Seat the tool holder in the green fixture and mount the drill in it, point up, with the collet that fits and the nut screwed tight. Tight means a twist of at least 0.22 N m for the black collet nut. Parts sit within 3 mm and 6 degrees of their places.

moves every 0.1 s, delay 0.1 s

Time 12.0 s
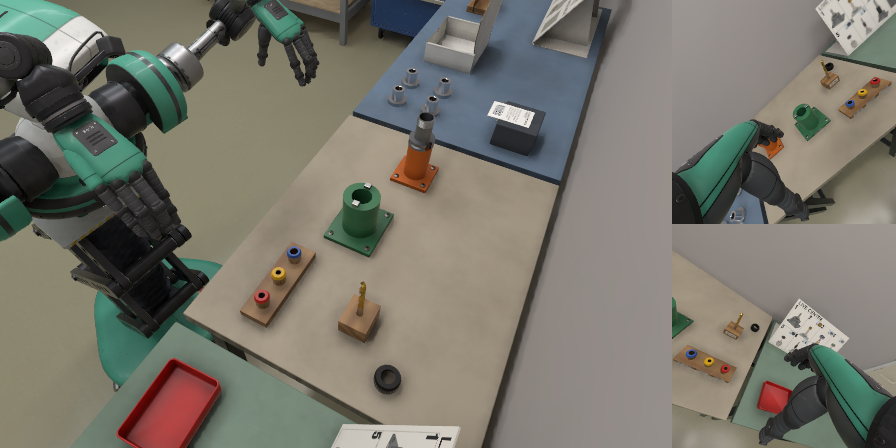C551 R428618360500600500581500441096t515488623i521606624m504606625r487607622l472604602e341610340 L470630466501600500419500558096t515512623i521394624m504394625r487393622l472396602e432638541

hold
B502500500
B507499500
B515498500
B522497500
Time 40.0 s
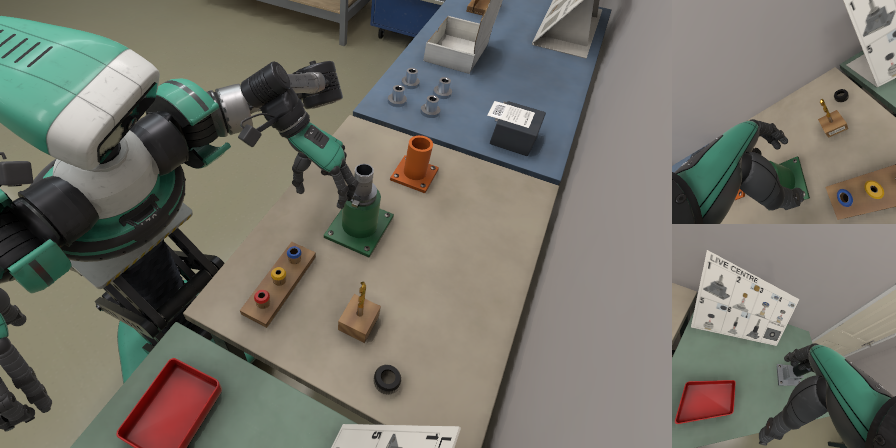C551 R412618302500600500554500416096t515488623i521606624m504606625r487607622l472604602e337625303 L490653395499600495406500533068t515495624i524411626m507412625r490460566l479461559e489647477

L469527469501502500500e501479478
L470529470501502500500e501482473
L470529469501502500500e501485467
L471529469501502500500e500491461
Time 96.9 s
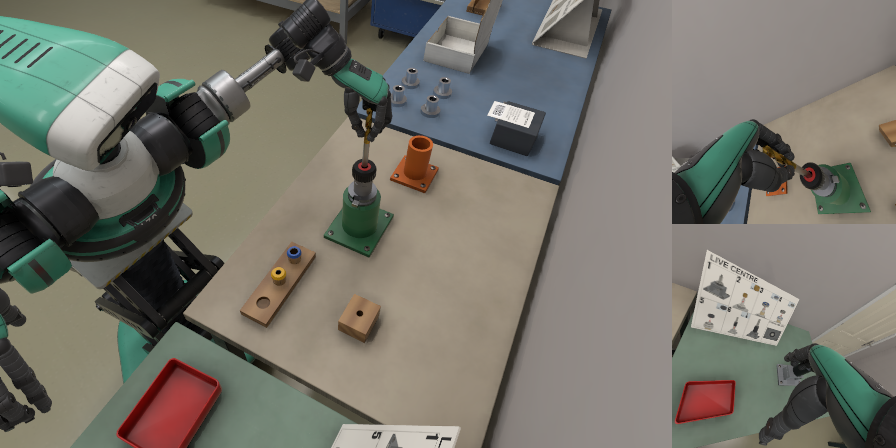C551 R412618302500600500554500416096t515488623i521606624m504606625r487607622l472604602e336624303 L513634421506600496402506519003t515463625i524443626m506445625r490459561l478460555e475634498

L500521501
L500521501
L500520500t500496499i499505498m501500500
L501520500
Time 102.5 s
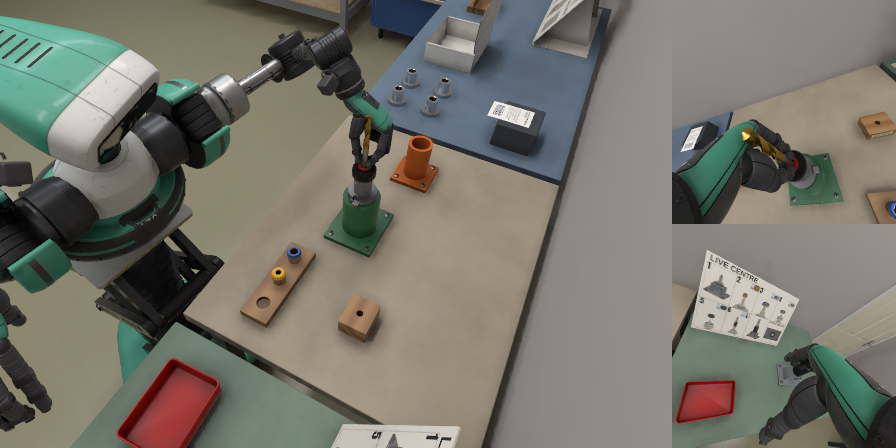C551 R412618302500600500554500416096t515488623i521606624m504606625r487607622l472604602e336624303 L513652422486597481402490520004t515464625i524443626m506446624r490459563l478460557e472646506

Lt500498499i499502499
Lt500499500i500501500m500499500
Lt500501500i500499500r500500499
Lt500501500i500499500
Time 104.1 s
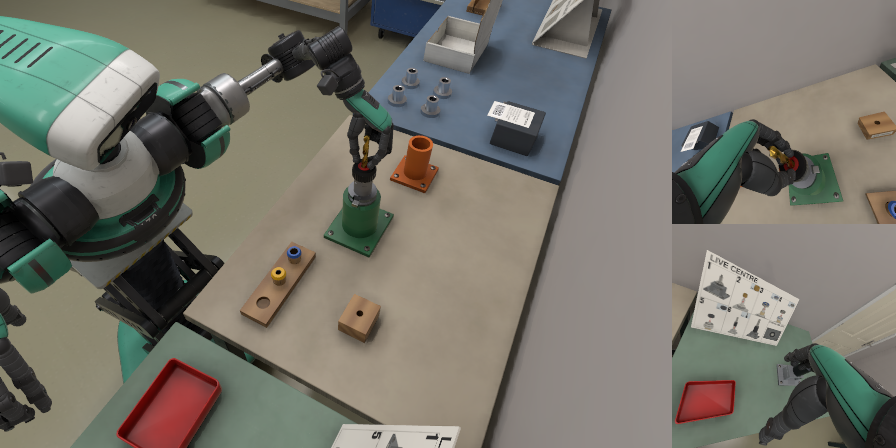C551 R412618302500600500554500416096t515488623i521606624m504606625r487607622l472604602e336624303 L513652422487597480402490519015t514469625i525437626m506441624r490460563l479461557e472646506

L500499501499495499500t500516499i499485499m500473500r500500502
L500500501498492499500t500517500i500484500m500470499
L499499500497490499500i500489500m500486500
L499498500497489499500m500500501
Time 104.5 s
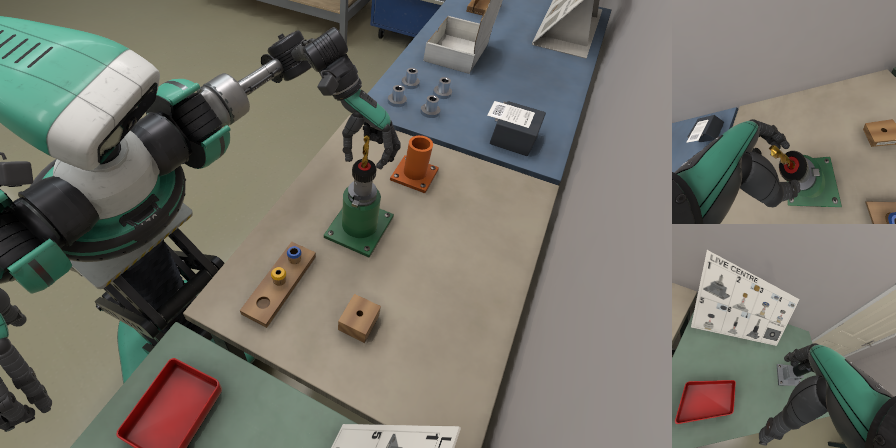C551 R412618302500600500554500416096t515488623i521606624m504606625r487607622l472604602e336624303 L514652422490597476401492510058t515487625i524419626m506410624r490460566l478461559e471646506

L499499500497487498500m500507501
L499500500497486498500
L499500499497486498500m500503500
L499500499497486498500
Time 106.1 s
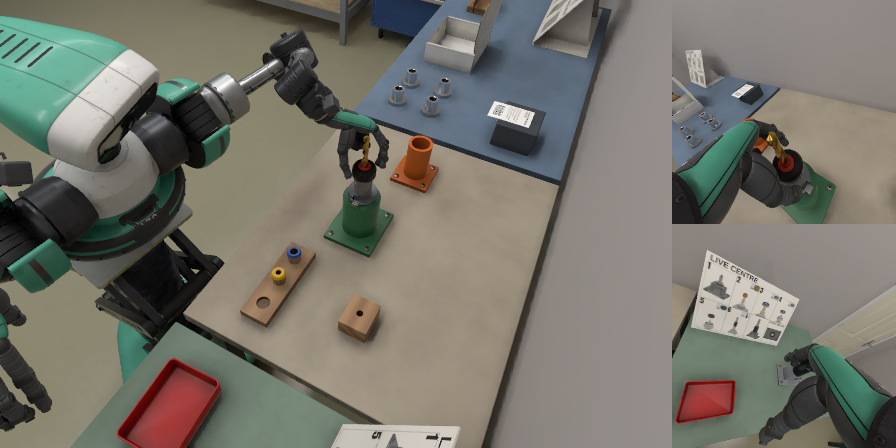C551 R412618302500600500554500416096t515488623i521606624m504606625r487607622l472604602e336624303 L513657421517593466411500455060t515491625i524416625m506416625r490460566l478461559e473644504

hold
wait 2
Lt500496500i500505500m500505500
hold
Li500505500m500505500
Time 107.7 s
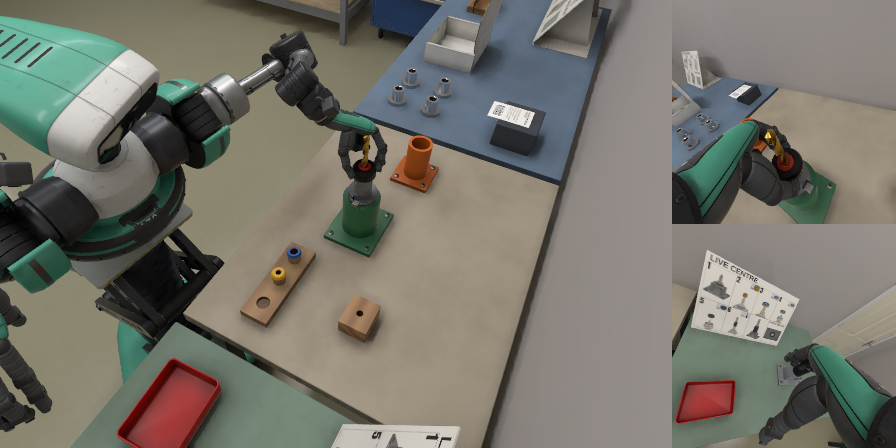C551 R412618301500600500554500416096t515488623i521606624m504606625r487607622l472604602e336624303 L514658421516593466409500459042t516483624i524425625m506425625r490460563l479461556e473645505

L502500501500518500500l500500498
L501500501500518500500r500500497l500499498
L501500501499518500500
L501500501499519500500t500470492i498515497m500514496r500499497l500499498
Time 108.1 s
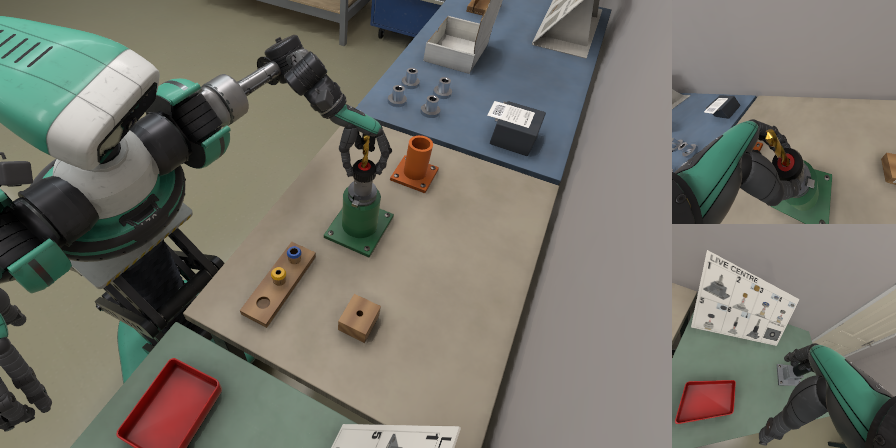C551 R412618302500600500554500416096t515488623i521606624m504606625r487607622l472604602e336624303 L514658421506593463401500485042t517483625i524426625m506426625r490460560l479460554e469651510

L501500501500519500500
L501500500500518500500
L501500500499518500500r499499499l500499498
L501500500499518500500
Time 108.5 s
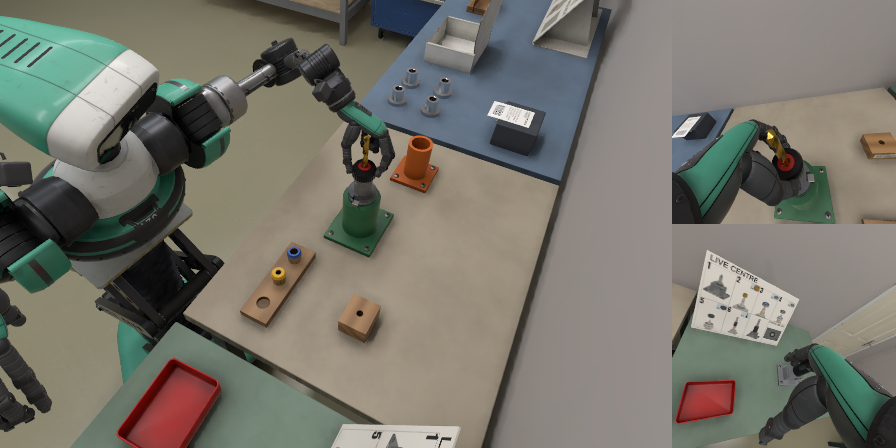C551 R412618302500600500554500416096t515488623i521606624m504606625r487607622l472604602e336624303 L514658421495593463401500513042t516483624i524426625m506426625r490459557l478459552e465654513

L501500501500518500500
L501500500500518500500t499471492r500499499
L501500500500518500500
L501500501500518501500
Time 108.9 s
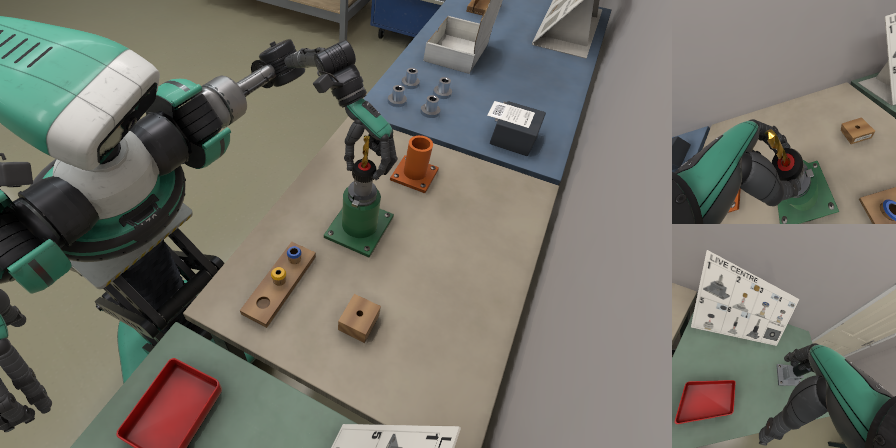C551 R412618301500600500554500416096t515488623i521606624m504606625r487607622l472604602e336624303 L514658421485593465408500540042t516483624i524425625m506426625r490458556l478458551e464656514

L501500500500518501500
L501500500500518500500
L501500501500519500500
L501500500500519500500
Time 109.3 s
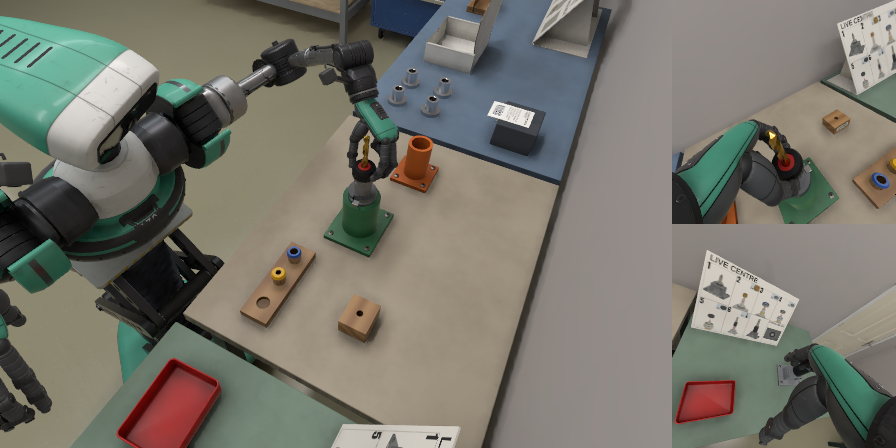C551 R412618301500600500554500416096t515488623i521606624m504606625r487607622l472604602e336624303 L514658421476593471423500564042t516483624i524425625m506426625r490458556l478458551e465655513

L501500500500518500500
L500500500500518501500
L500500500500519501500
L500499500500519500500
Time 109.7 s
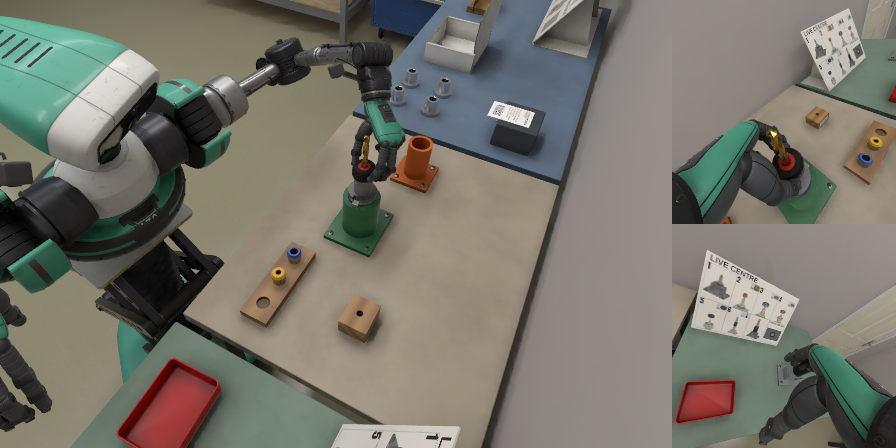C551 R412618302500600500554500416096t515488623i521606624m504606625r487607622l472604602e336624303 L514658421469593478443500582042t518483624i523425625m506426625r490458556l478458551e468652510

L499499499500519500500t496471492r500499500e509489489
Re501501499 L498499499500519500500
L498500499501519500500e509488487
L498500499501515501500
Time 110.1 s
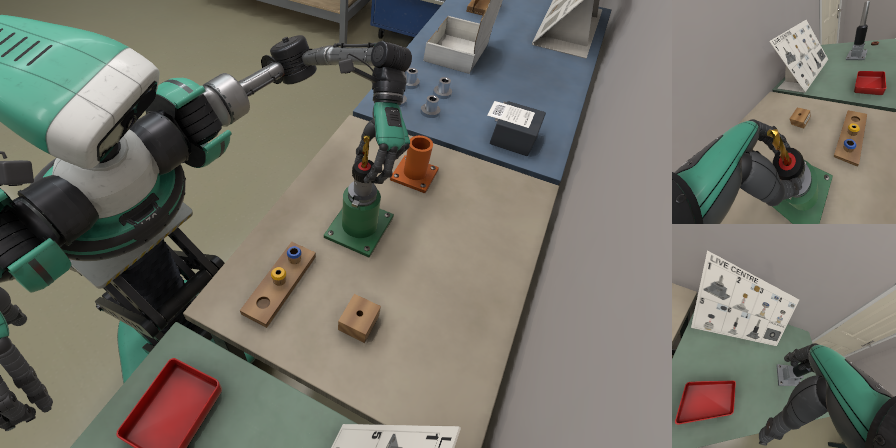C551 R412618302500600500554500416096t515488623i521606624m504606625r487607622l472604602e336624303 L514658421465593487467501594042t518482624i523425625m505426625r490457556l478458551e472649506

L498499500500508501500t494472492i500517496
hold
L497499501501502500500
Lt492471492i498516497m501513497
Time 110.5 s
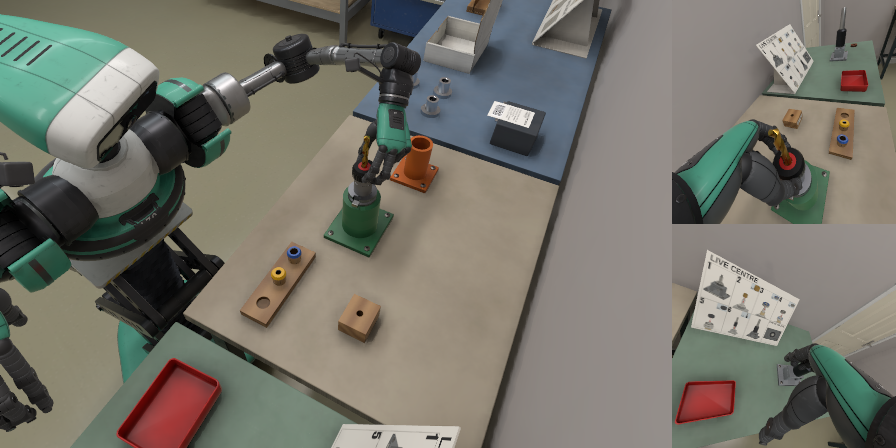C551 R412618302500600500554500416096t515488623i521606624m504606625r487607622l472604602e336624303 L515658421463593490476501597041t519483624i525425625m505427625r490457556l478458551e474646504

hold
Lt495485498i499508499m501506499
Lt501500500i501500500m500501500
Lt501501500i501500500m500499500
Lt501502500i500499500m500499500
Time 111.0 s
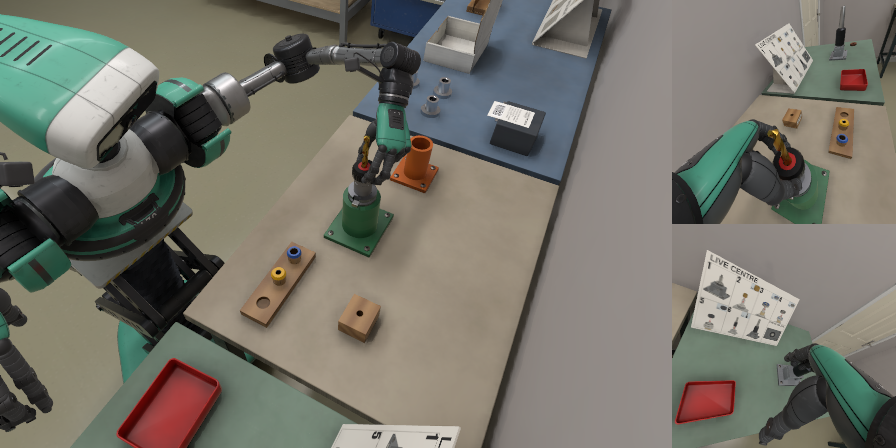C551 R412618302500600500554500416096t515488623i521606624m504606625r487607622l472604602e336624303 L514658421464593491477500597044t518484625i525424626m504425625r490457556l478458551e474646503

L498500500t500502500i500498500m501499500
Lt500503500i500498500m501499500
Lt499507500i500492500m501492500r500502503l500501503
Lt498509500i499490500m501487500r500503504
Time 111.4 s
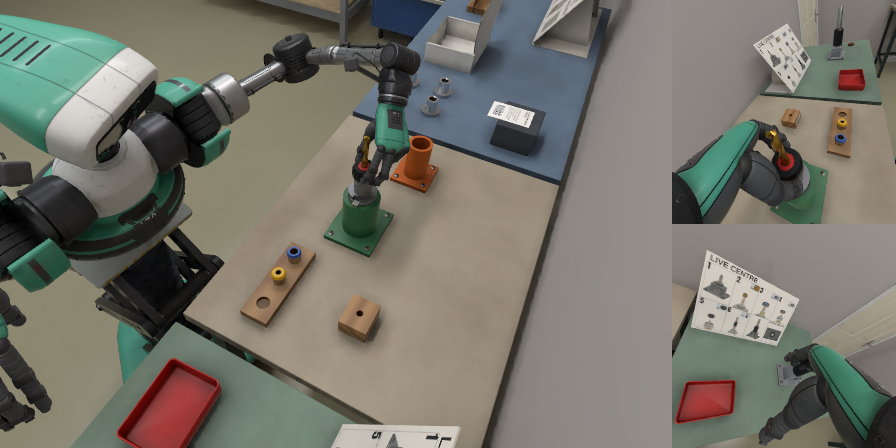C551 R412618302500600500554500416096t515488623i521606624m504606625r487607622l472604602e336624303 L514658421463593492478500597049t519486625i525422626m505422625r490457556l478458551e474646503

Lt497507500m501490500r500502507l501502506
Li499497500m501496500l500501503
Lt498501500r500500504
Lt499500500m500501500r500500502l500500502
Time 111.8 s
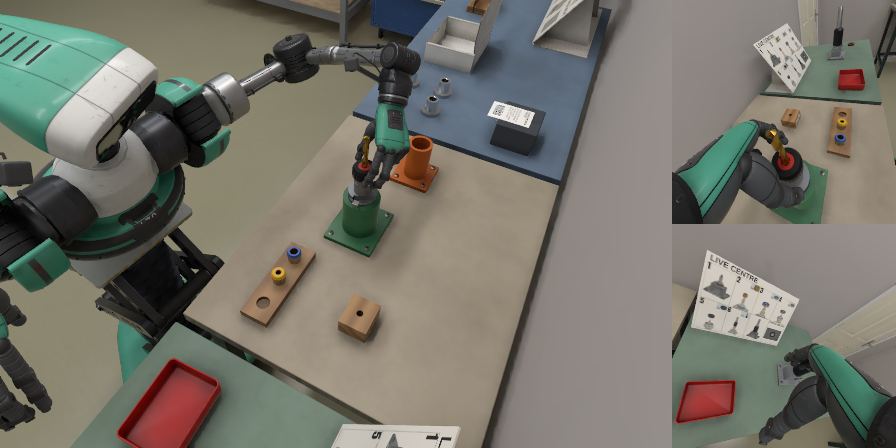C551 R412618302500600500554500416096t515488623i521606624m504606625r487607622l472604602e336624303 L514658421463593492478500597067t516494625i524413626m506412625r490460563l478460556e474646503

L500494500500500499500r500500502
L500482500500500498500r500500502
L499471500501500497500l501500502
L498463500501500496500
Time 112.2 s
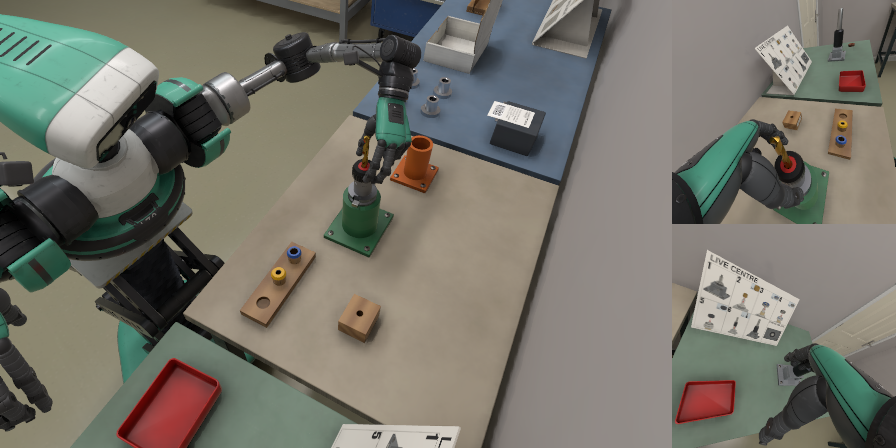C551 R412618302500600500554500416096t515488623i521606624m504606625r487607622l472604602e336624303 L514653421465593492478500597067t515494625i524413626m506412625r490460566l478460558e475645503

L499459500501500495500e502480490
L499459499501500495500
L493462502502500493500
L481468506503500490500
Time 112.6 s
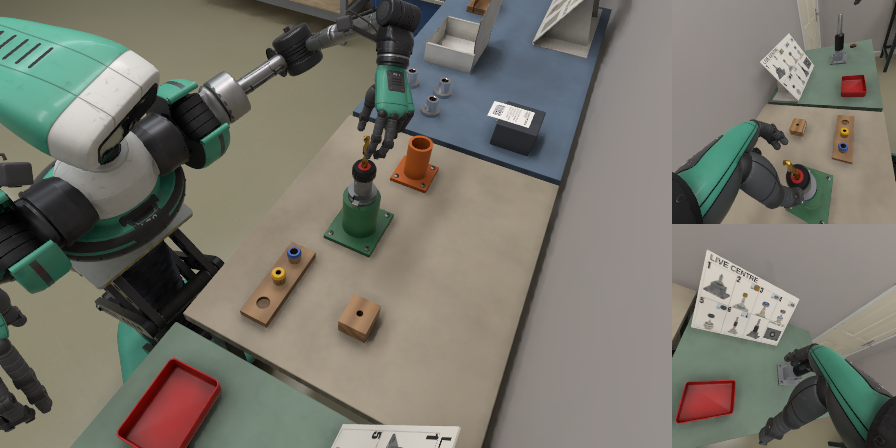C551 R412618301500600500554500416096t515488623i521606624m504606625r487607622l472604602e337625303 L514636421472596493477500597067t515494625i524413626m506412625r490460566l479460559e476638498

L468477511503500487500
L459486515503501485500e492510515
L461493514503501487500e493513514
L471497510503500490500e494508510
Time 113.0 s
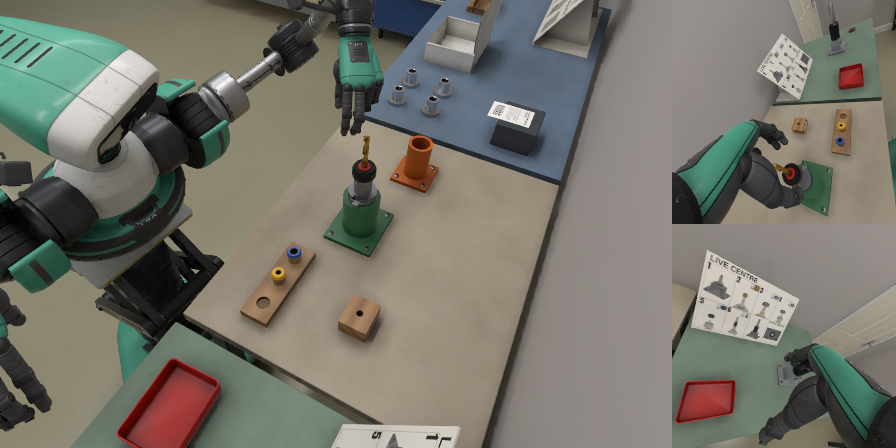C551 R412618302500600500554500416096t515488623i521606624m504606625r487607622l472604602e337625303 L500628426492600498478500598067t515494625i524413626m506412625r490460566l479460559e473638502

L482498506502500494500
hold
L498500501500500500500
L500500500
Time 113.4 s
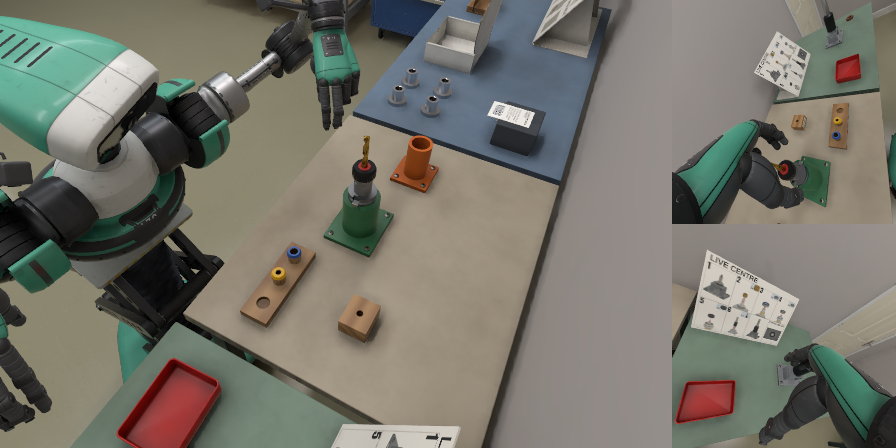C551 R412618302500600500554500416096t515488623i521606624m504606625r487607622l472604602e337625303 L494627428500600500477500597067t515494625i524413626m506412625r490460566l479460559e471640505

hold
hold
hold
hold
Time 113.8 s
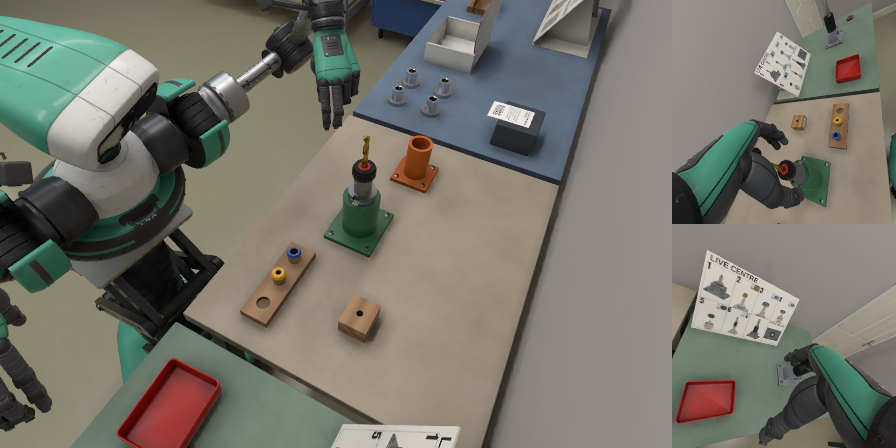C551 R412618302500600500554500416096t515488623i521606624m504606625r487607622l472604602e337625303 L494627428500600500477500597067t515494625i524413626m506412625r490460566l479460559e471640505

hold
hold
hold
hold
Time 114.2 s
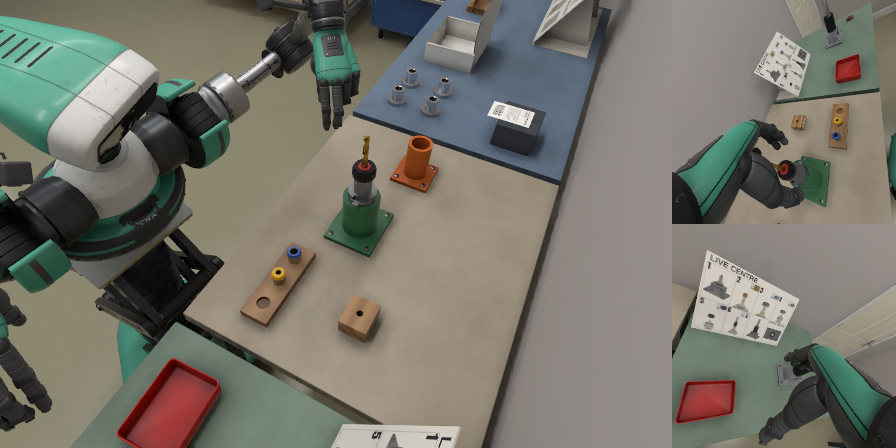C551 R412618302500600500554500416096t515488623i521606624m504606625r487607622l472604602e337625303 L494627428500600500477500597067t515494625i524413626m506412625r490460566l479460559e471640505

done
